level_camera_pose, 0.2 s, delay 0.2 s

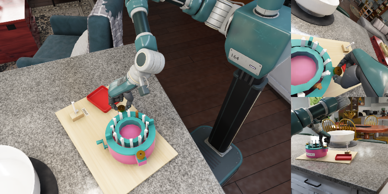R -92 616 492, 1 100 -4, -100 1 -1, 11, tips 15 29 124, 15 66 125, 7 44 65, -9 40 58, -21 40 52. Base. Camera 721, 0 75 66, 100 1 0
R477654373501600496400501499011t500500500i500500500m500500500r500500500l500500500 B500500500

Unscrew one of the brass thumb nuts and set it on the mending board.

R477653373501600495403500477000t502519494i503479493m500501498r499501498l500501499
